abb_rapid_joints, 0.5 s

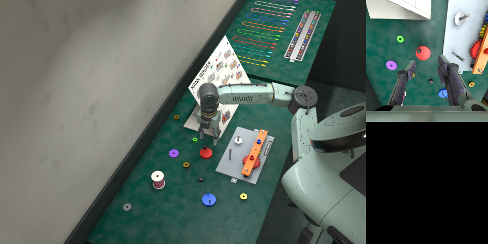R joints 50 105 -79 105 107 -96 -61, 696 38 123, 0 0 -100, -89 -46 0, 52. Torso joints 602. Base. Camera -140 713 1361, 57 -38 -73, -60 -80 -6
MoveAbsJ [50.2,104.8,-79.3,104.9,107.4,-96.1,-60.7], vmax, fine, tool0;
g_MoveTo 51.9;
Set_torso [602.4];
Set_base [0.0,0.0,0.0];

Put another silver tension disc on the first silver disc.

MoveAbsJ [31.5,106.3,-83.1,95.3,107.1,-94.6,-52.2], vmax, fine, tool0;
Set_torso [601.4];
